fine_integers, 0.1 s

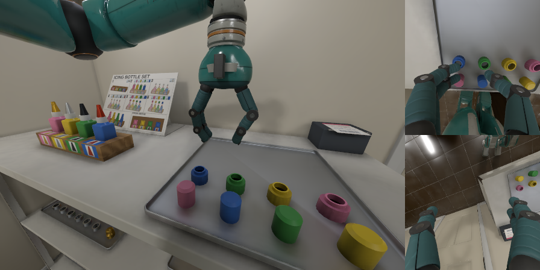R 398 -316 368, 1 0 -100, 0 100 0, 126, tips 0 -75 146, 12 74 147, -12 74 147. L 401 189 117, 0 0 -100, 31 -95 0, 44, tips 0 31 146, 12 -30 147, -12 -30 147. Base. Head 39 20. Camera 180 59 207, 73 59 -34, 63 -78 0
39817,-31640,36757,14,31364,-62,12610,0,-7491,14558,1152,7366,14673,-1152,7366,14673,40051,18885,11659,31014,4958,-59,4388,0,3093,14594,1152,-2976,14669,-1151,-3034,14708,0,0,0,6797,3484

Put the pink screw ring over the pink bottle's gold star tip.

39818,-31652,36740,14,31366,-43,12610,0,-7487,14560,1151,7360,14675,-1151,7360,14675,41432,13720,10348,30977,4954,-5,4404,0,3103,14590,1151,-3011,14662,-1151,-3045,14702,-11,12,2,6790,3483
